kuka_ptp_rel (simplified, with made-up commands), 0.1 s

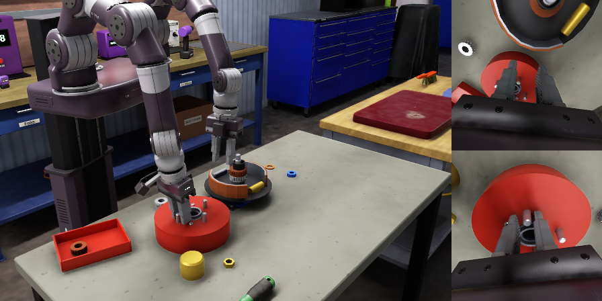R joints 13 33 66 72 46 12 -128, 383 -227 71, 5 15 -99, -94 35 1, 25. L joints -30 35 45 67 9 32 -68, 422 -45 167, -4 -7 -100, 100 -1 -4, 32. Torso joints 906. Base. Camera 869 -1058 668, -36 84 -40, 92 39 -1

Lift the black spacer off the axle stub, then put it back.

L: PTP_REL {A1 2.04, A2 -1.86, A3 0.71, A4 1.95, A5 -2.37, A6 -0.78, A7 3.47}
